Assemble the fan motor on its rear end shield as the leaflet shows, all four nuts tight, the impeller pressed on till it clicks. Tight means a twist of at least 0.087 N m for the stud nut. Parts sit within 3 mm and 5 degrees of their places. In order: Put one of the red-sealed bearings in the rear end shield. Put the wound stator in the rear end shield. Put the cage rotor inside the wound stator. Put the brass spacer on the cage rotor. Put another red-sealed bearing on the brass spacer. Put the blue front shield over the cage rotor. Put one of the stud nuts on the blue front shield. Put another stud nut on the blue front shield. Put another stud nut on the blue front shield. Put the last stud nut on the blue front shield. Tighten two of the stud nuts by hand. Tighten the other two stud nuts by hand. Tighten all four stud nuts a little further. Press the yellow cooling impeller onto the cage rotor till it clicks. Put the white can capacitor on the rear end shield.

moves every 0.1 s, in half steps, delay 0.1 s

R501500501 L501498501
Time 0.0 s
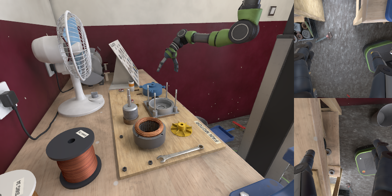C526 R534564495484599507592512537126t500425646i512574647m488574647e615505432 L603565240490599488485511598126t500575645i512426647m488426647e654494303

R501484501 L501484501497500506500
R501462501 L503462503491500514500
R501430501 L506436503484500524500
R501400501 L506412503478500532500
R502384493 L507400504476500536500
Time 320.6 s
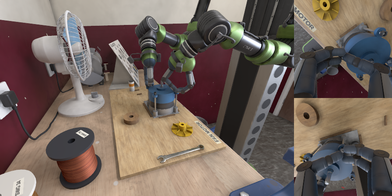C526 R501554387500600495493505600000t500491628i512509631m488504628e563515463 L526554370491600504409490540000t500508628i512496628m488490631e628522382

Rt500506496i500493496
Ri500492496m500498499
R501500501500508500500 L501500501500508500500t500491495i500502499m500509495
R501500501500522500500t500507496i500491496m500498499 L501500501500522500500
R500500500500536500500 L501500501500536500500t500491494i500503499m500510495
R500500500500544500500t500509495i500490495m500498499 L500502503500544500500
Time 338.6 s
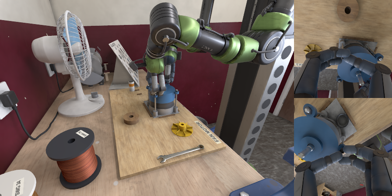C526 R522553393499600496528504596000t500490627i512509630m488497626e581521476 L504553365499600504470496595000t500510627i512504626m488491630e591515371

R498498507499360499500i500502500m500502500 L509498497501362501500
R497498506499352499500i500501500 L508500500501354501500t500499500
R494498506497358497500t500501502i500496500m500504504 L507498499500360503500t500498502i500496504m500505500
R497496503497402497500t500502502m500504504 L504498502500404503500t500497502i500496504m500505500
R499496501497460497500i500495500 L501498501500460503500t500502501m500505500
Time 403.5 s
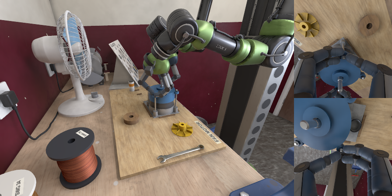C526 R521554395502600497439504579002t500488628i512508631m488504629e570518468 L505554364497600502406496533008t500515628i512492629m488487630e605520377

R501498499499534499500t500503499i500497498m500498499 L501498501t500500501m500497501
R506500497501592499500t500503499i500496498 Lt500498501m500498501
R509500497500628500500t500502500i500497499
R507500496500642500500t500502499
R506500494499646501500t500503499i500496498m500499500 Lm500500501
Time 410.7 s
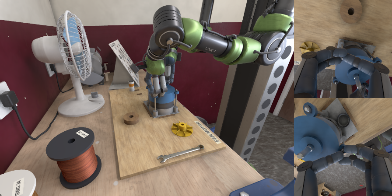C526 R521554393499600495526505597000t500492628i512510631m488497625e581521476 L504554365498600505458494591000t500508628i512499627m488490631e593516372

hold
R501500501500504500500 L503502503500502500500t500487491m500514492
R501500501500514500500 L503502503500510500500
R501500501500526500500 L503502503500518500500t500486490i500504497m500515491
R501500501500534500500 L503502503500524500500
R501500501500536500500 L503502503500524500500
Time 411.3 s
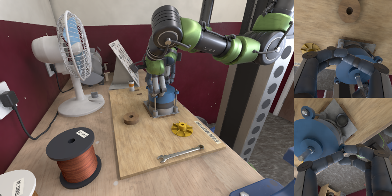C526 R521554392498600496535505594000t500493628i512511631m488497625e581521476 L504554365498600505464494593000t500508628i512500627m488490631e592516371

R501500501500526500500 L503502503500518500500t500485489i500505496m500516490
Rt500524478i500474481
hold
Lt500484488i500506496m500517489
hold
Lt500483487m500518488
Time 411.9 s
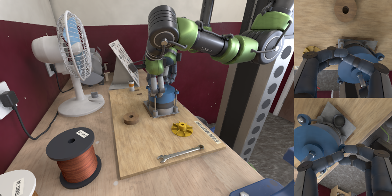C526 R521554392498600496547504588000t500493628i512511631m488497625e582521476 L504554365499600505473494596000t500508628i512501627m488490631e590515371

L501498501500500500500i500507495m500519488
hold
Lt500482486
hold
Rt500516488i500483489m500494495 Lt500488492i500504497m500513493
Rt500503498i500496498m500499499 Lt500498499i500501500m500503499
Rt500499500i500501500m500501500 Lt500501500i500499500m500499500
Rt500497500i500503500m500503500 Lt500503500i500497500m500497500
Rt500496500i500504500m500503500 Lt500504500i500497500m500496500
Lt500502500i500496500
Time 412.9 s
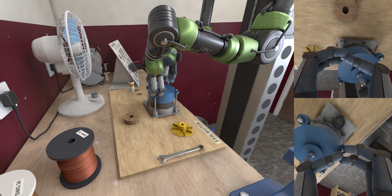C526 R521554392498600496548504588000t500491627i512512631m488499626e582521476 L504554365499600506473494596000t500510628i512499627m488489631e590515371

Ri500501500m500502500 Li500493501m500499500
hold
R501498501t500495501i500502500m500510502 Lt500504501i500491502m500497500
R503496503499500501500t500493501m500512503 L504498502499502501500i500493502
R501494504t500493502i500501500m500511504 L504498502497504500500t500504501i500494502m500498500
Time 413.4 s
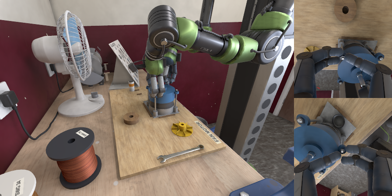C526 R521554393498600496548504588006t500486628i512514631m488505627e582521476 L504554365499600506473494596007t500513628i512490628m488486631e590515371

Rt500498501m500507503 L504498502
Rt500501501 Li500498501
Rt500502500m500502501 Li500498501
hold
hold
R504500502499466499500t500501499i500498499m500499500 L503496500501466501500t500499500i500501500m500502499
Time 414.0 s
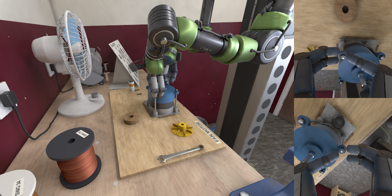C526 R521553393497600496548505588014t500483629i512515631m488514630e582521477 L504554365499600504475495597013t500516629i512485631m488485631e590515371

R506498503499430499500t500506497i500495498m500496498 L503496497501432501500t500495497i500505498m500505497
R504498504499404501500t500503499i500498499m500498499 L506496497501406501500t500497499i500502499m500503499
R501498504499396501500t500507496i500495497m500495497 L506496497501400501500t500493496i500506497m500506497
R498498504497394500500t500498502i500502501m500502501 L507498499501398501500t500502502i500499501m500499501
R497498506499394499500i500502501 L506498500500398500500
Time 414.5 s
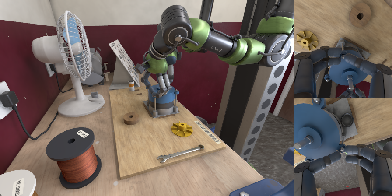C526 R522553394500600495494505600005t500489627i512511629m488511629e579521475 L505553364497600504428495569004t500510627i512489629m488489629e599518373

R497498506499394499500m500503502 L506498500499398501500i500497502
R498498504500400500500 L504498502499404501500m500498501
R497496503500428500500 L504498502500432503500
hold
R501498501
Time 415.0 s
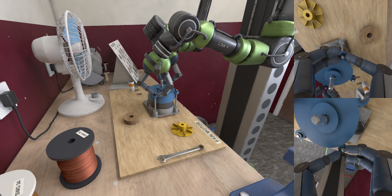C526 R521553394503600496432505573011t500485630i512513630m488513630e569518467 L505553364495600501401495511010t500514629i512487630m488487630e607520378

hold
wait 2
R501502501t500503499i500499500m500499500 L503502500t500498499i500502499m500501499
R501504501t500509494i500493497m500493497 L504504502t500492495i500506497m500506497
R501504501t500505500i500495500m500495500 L504504502t500495500i500505500m500504500
R501502501t500503502 Li500504501m500504501
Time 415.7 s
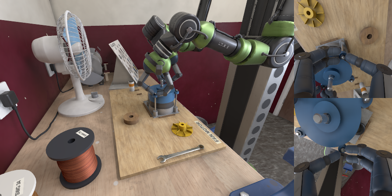C526 R521553394504600496430505571007t500488628i512512630m488512630e569518467 L505554364494600501401494508007t500512628i512489630m488488629e608521378

Rt500499503i500502501m500497501 L501500501t500503503i500503502m500503502
Rt500497502m500496501 Li500504501m500498501
Rt500502499i500498499m500499499 Lt500493496i500505497m500505497
Rt500503498i500496499m500499499 Lt500487491i500508494m500509494
Lt500490494i500505496m500507496
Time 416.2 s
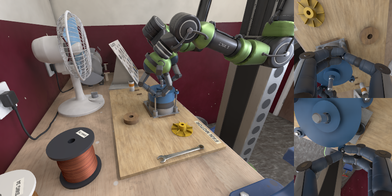C526 R521554394504600496430505571001t500491629i512511630m488506630e569518467 L505554364494600501401494508000t500510629i512495630m488491630e608521378

R501500501500502500500 L501500501500502500500t500491494m500509495
R503500500500516500500t500503499 L501500501500516500500t500490494i500502499m500510495
R503500500500530500500i500496498m500499499 L501500501500530500500
R503500500500540500500t500504498 L501500501500540500500t500489493i500503498m500511494
R503500500500542500500t500504498i500495498m500498499 L500500503500542500500
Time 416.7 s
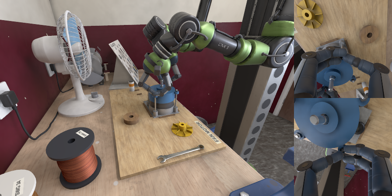C526 R521554394504600496436505577000t500492628i512510631m488506629e570518468 L505554364495600501401494516000t500508628i512499627m488490630e608520378

R503500500500532500500t500505497i500494497 L501500501500532500500
Rm500498499 Lt500488492i500504498m500513493
Rt500506497i500493497
Rt500506496i500493496m500498499 Lt500487491i500504497
Rt500507496i500492496 Li500504497m500514492
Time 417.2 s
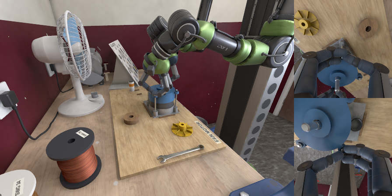C526 R521554394503600495453505588000t500492628i512510631m488504628e573519470 L505554364495600502407494535000t500508628i512500627m488490631e606520377

hold
R501500501500508500500 L503500503499508501500t500486490i500505497m500515492
R503500500500522500500t500508495i500491495m500498499 L501500501499524501500
R503500500500536500500 L501500501500536500500t500485489i500505496m500516491
R503500500499544501500t500509494i500490494m500497498 L501500501500544500500
R503500500499538501500 L501500501500538500500t500484488i500506496m500517490
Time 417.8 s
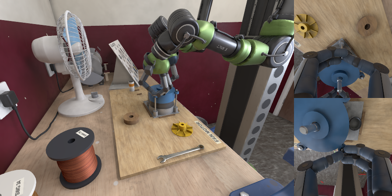C526 R521554394502600495462505592000t500493628i512511631m488503628e574520471 L505554364495600502411494545000t500508628i512500627m488490631e604520376

Rt500510493i500488494m500497498 L501500501500524500500
R501500501500510500500
Lt500483487i500507495m500518489
Rt500512492i500487493m500496498
Lt500482486m500519488
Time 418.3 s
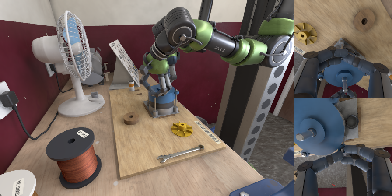C526 R522554393501600495478505597000t500493628i512511631m488502627e576520473 L504554364496600503420494560000t500508628i512501627m488490631e602519375

R501500501500502500500 L504500502500502500500
R501500501500510500500t500513491i500486492m500496497 L503500503500516500500t500481485i500507494
R501500501500518500500 L503500503500530500500
R501500501500524500500t500514490i500485491m500495497 L503500503500542500500i500508494m500520487
R501500501500524500500 L503500503500544500500t500480484i500508493m500521486
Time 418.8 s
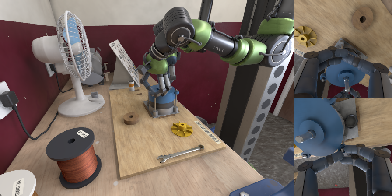C526 R522554393501600495484505599000t500493628i512511631m488501627e577520473 L504554364496600504427494568000t500508628i512501627m488490631e601519374

R500500500500518500500 L503500503500532500500
Rt500515489i500483490m500495496
Lt500479483i500509493m500522486
hold
Rt500516488i500482489m500494496 Lt500478482i500510492m500523485
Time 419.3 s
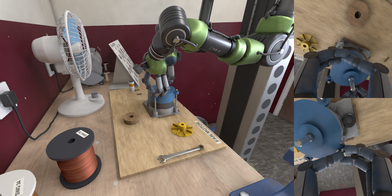C526 R522554393500600495494505600000t500493628i512511631m488500627e578521474 L504554365497600504439494579000t500508628i512502627m488490631e597518373

R500500503
R500500503499504501500t500517487i500481488m500493495 Lt500478481m500524484
R500500503497510500500
R500500500499516499500 Lt500477480i500511491m500524483
R500500500500520500500t500518486i500480487m500492494
R499500501500516500500 Lt500476479i500511490m500525482
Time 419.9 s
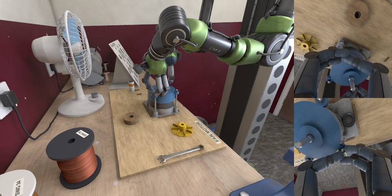C526 R522554393500600494499506600000t500493628i512511631m488500627e579521475 L504554365497600504440494579000t500508628i512502627m488489631e597518373

hold
Rt500519485i500479486m500492494
R500500503500502500500
Rt500520484i500478485m500491493
hold
R501498501t500520483i500477484 L501498501
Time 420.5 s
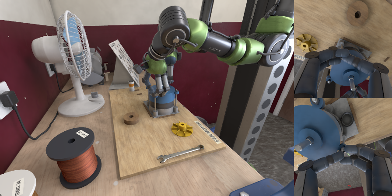C526 R522554393500600494506506600000t500494628i512511631m488499627e580521475 L504554365497600504440494579000t500507628i512503627m488489631e597518373

hold
Rt500521482i500476483m500490492
Lt500476478i500511490m500526481
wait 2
Rt500522481i500475482m500489491
hold
Lt500477480m500525482
Rt500512492i500487493m500495496 Lt500488492i500506496m500514493
Rt500499500i500499500m500501500 Lt500501500i500500501m500501500
Rt500498500i500501500m500502500 Lt500502500i500498500m500499500
Rt500497500i500503500m500503500 Lt500503500i500497500m500497500
Rt500496500i500505500m500503499 Lt500504500i500497499m500495500
Ri500504500m500505500 Lt500502500i500494500m500497500
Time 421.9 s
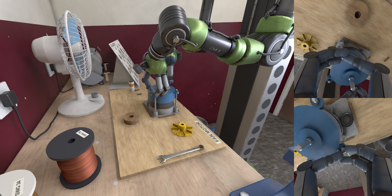C526 R522554393500600494506506600000t500492628i512512631m488501627e580521475 L504554365497600505440494579000t500509628i512501627m488489631e597518373

Rt500497501i500500499m500508502 Lt500502501i500490502m500501500
Ri500497500m500508503 Li500491503
R501498501t500495501i500500499m500509503 L504498502t500504501i500490503m500499500
R498496504501500501500i500501500m500507502 L506496500i500493502
R497496506 Li500495501
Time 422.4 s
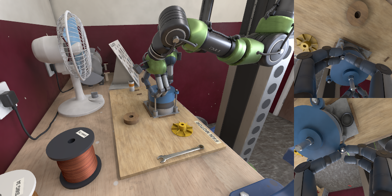C526 R522554393500600494506506600007t500487629i512513631m488510629e580521475 L504554365497600505440494579007t500513629i512490629m488488631e597518373

Rm500503501
Lt500501500
hold
hold
R501498501500466500500m500499500 L503498500499474501500t500499500m500501499
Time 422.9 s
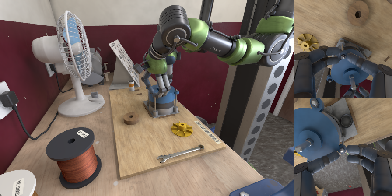C526 R521553393500600495506505600014t500484629i512515631m488515631e579521475 L504553365497600505440494579013t500516629i512485630m488485631e598518373

R501498504500430500500t500504498i500497499m500497499 L503498500497450500500t500496498i500503499m500503498
R498496504500404500500t500501500i500499500m500499500 L503498500499454501500t500499500i500501500m500501500
R498498504500400500500t500506497i500495498m500496498 L501498501499474501500t500496498i500504499m500504499
R500498503499428499500t500499501i500500501m500501500 Lt500501501i500500501m500500501
R500498503499462499500t500499501 L501498501500498500500
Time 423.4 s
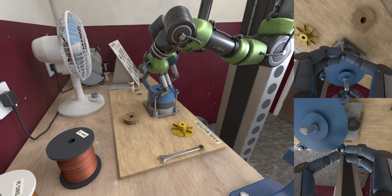C526 R521553394502600496454504589008t500487628i512512630m488512630e574519471 L504553364496600503423495563008t500513628i512488630m488488630e601519375

R501498501i500502501m500502501
Ri500501500 Li500499500m500499500
hold
hold
R501502501t500502499i500498499m500499499 L503502500t500498499i500502499m500502499
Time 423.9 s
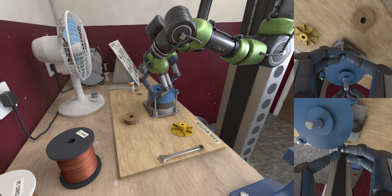C526 R521553394503600495445505584011t500486629i512513631m488514630e571519469 L505553364496600503422495563010t500515629i512487631m488487631e601519375

R501504501t500509495i500493497m500493497 L503506500t500492495i500507497m500507497
R501504501t500505500i500495500m500495500 Lt500495500i500505500m500505500
Ri500496501 L501502501i500504501m500504501
Rt500497503i500502502m500497502 Lt500503503i500503502m500498502
Ri500502500m500496501 Li500504500m500498500
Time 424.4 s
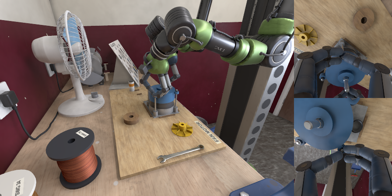C526 R521553394503600495445505584001t500491628i512509631m488509630e571519469 L505554364496600503422495563001t500509628i512492630m488491631e602519375

Rm500495501 Lt500491494i500507495m500508495
Rt500504498i500496498m500499498 L501500501t500486490i500509493m500512493
Rm500500498 Lt500489494i500505496m500509496
R501500501500502500500 L501500501500502500500m500510495
R503500500500516500500 L501498501500514500500t500490494m500511495
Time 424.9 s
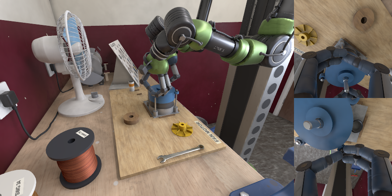C526 R521554394503600495445505584000t500491628i512509630m488505629e571519469 L504554364496600503422495563000t500508628i512499626m488490630e602519375

R503500500500530500500t500503499i500496499 L501500501500530500500i500502499m500512494
R503500500500542500500m500499500 L501500501500540500500t500489493i500503499
R503500500499542501500t500504498i500495498 L501500501500542500500t500489492i500503498m500513493
R503500500499532501500m500498499 L501500501500532500500t500488492i500504498
Rt500505497i500494497 Lm500514492
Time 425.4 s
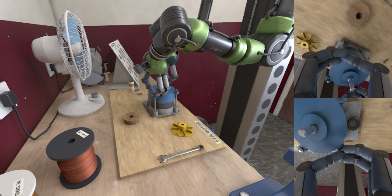C526 R521554394502600495466505594000t500491628i512509631m488505629e574520471 L504554365496600504439495579000t500508628i512499627m488490631e598518373

R500500500500506500500t500506497m500498499 Lt500487491i500504497
Ri500493496 Li500504497m500515491
Rt500507496m500498499 Lt500486490i500505497
Ri500492496 Lm500516491
R500500500500508500500 L503500500500504500500t500485490
R500500500500524500500t500508495i500490495m500498499 L501500501500512500500
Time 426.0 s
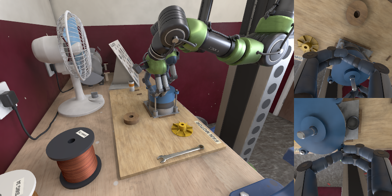C526 R521554394501600495471505595000t500492628i512510631m488503628e575520472 L504554365497600504443495582000t500508628i512500627m488490631e597517373

R501500499500536500500 L503500503500520500500t500484489i500506496m500517490
R501500499500544500500 L503500503500526500500
R501500499500538500500t500510494i500489494m500498499 L503500503500522500500t500484487i500507495m500519488
hold
R501500501i500488493m500497499
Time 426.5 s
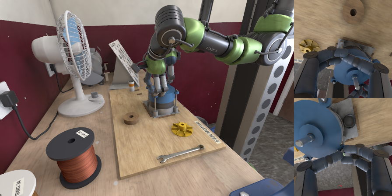C526 R521553393500600495493505600000t500492628i512510631m488502627e578521474 L504554365497600504454495588000t500508628i512501627m488490631e594517372

R501500501499504501500 L503500500t500482486m500520487
Rt500511493i500487492m500497498
Li500508494
R501500501500502500500t500512492i500486491m500497497 L503500500500502500500t500481485m500521486
R501502501500510500500 L503500500500510500500
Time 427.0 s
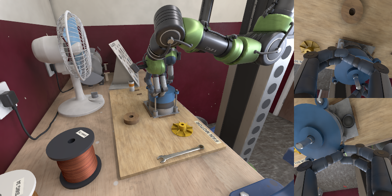C526 R521553393499600494498506600000t500492628i512510631m488501627e579521475 L504554365498600504456495589000t500508628i512501627m488490631e594516372

R501502501500518500500t500513491i500485490m500496497 L503500500500518500500
R501502501500524500500 L501500501500524500500t500480484i500509493m500522485
R501502501500524500500t500514490i500484490m500495497 L501500501500524500500
R501502501500518500500 L503500500500518500500t500479483m500523484
L503500500
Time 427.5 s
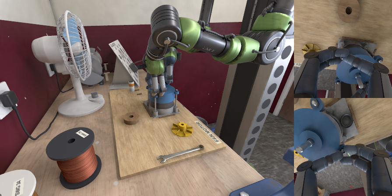C526 R521554393499600494510506599000t500492628i512510631m488500627e580521476 L504554365498600505466495594000t500508628i512502627m488490631e592515371

Rt500515489i500483489m500495496 Lt500479482i500509492m500524483
hold
Rt500516488i500482488m500494496 Lt500478481i500510491
hold
R501500501500504500500 L503500500500504500500i500511491m500525482
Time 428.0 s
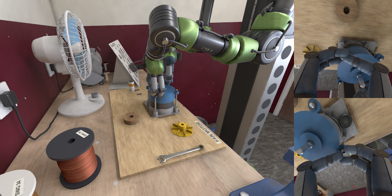C526 R521554393499600494514506599000t500492628i512510631m488499627e580521476 L504554365498600505470495595000t500508628i512502627m488490631e591515371

R501500501500510500500t500517487i500481487m500494495 L503500500500514500500
R501500501500516500500 L501500501500520500500t500477480m500526481
R501500501500520500500t500518486i500480486m500493495 L501500501499526501500
R501500501500518500500 L501500501499522501500t500476479i500511490m500527480
L503500500500514500500
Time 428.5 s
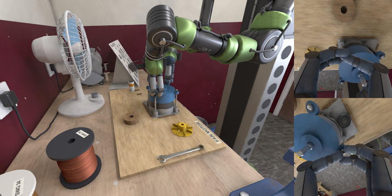C526 R521554393498600495521506598000t500492628i512510631m488499627e581521476 L504554365499600505480495598000t500508628i512503627m488490631e589514370

Rt500519485i500479485m500493494
hold
Rt500520484i500478484m500492493
hold
L501498501
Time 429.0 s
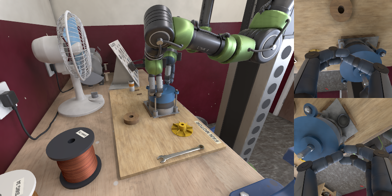C526 R521554393498600495526506597000t500492628i512510631m488498626e581521476 L504554365499600505485495599000t500508628i512503627m488489631e588514370

Rt500521483i500477483m500491493
hold
Rt500522482i500476482m500491492
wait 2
Rt500523481i500475481m500490492
hold
Lt500477480m500526481
Rt500512492i500487492m500495496 Lt500488492i500506496m500514492
Rt500499500i500499500m500501500 Lt500501500i500500501m500501500
Rt500498500i500501500m500502500 Lt500502500i500498500m500499500
Rt500497500i500503500m500503500 Lt500503500i500497500m500497500
Rt500496500i500505500m500504499 Lt500504500i500496499m500495500
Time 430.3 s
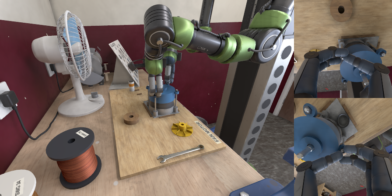C526 R521554393498600495526506596000t500491628i512510631m488499627e581521476 L504554365499600505486495599000t500509628i512501628m488490631e588514370

Rt500497501i500502500m500510502 Lt500502500i500491501m500497500
Rm500510503 Lt500502501i500490503m500500499
Ri500499500m500508503
Rt500497500i500502499m500508502 Lt500504501i500491502m500499500
R503496503500500497500t500497500 L504498499m500498500
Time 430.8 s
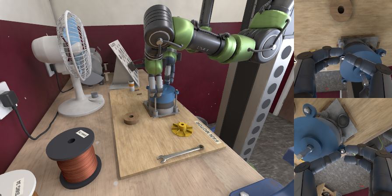C526 R521554393498600495526506596007t500487629i512513631m488509629e581521477 L504554365499600505486495599006t500512629i512491630m488487631e588514370

hold
Ri500501500m500502501
hold
hold
R503498503501474501500 L504498502500462500500m500501499
R503496503501446501500t500504498i500497499m500497499 L506496500500426500500t500496498i500502499m500503498
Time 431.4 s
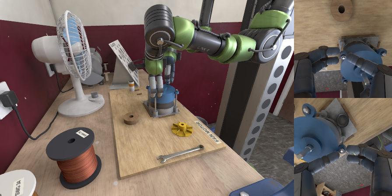C526 R521553393499600495526505596013t500484629i512515630m488514631e581521476 L504554365499600505486495599013t500516629i512486630m488485631e588514370

R501496504501428501500t500500501i500499500m500499500 L507496499501400501500t500499500i500500501m500501500
R501496504499426501500t500505497i500496498m500496498 L506496497501392501500t500495498i500503499m500504499
R500498503497448500500t500499501i500500501m500501500 L507498499501388501500t500501501i500500501m500500501
L507498499499388501500
Ri500501501 L508498500499388501500
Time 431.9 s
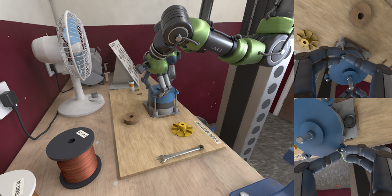C526 R521553394500600495483505598007t500488628i512512629m488512630e577520473 L505553364497600504427495568008t500512628i512487630m488488630e600518374

R501498501500498500500m500501501 L507498502500396503500
L504498502500426503500
hold
hold
R501500501
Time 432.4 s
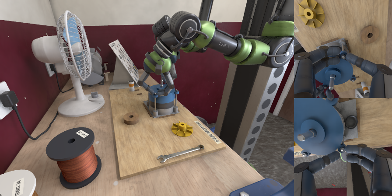C526 R521553394501600495479505598011t500486629i512513631m488514631e576520473 L506553364495600501401495510011t500514629i512487631m488487631e608520378

hold
hold
R504502502t500502499i500498499m500498499 L503502503t500498499i500502499m500502499
R504504502t500509495i500493497m500493497 L503504503t500491495i500507497m500507497
R501504501t500505500i500495500m500495500 Lt500495500i500505500m500505500
